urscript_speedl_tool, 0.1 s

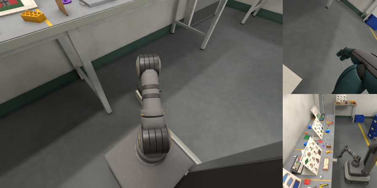R 84 802 556, -8 98 15, 87 0 50, 81, tips 13 -31 89, 18 110 90, 4 110 91. Base. Head -40 55. Camera 997, 0 82 57, 100 0 0

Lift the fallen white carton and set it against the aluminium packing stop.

speedl(in_tool([0.084, -0.034, 0.107, 0.00, 0.00, 0.00]), a=5)
rq_move(0)
set_thumb([0.000, 0.000, 0.000])
set_index([0.000, 0.000, 0.000])
set_middle([0.000, 0.000, 0.000])
set_base([0.000, 0.000, 0.00])
set_head([0.00, 0.00])
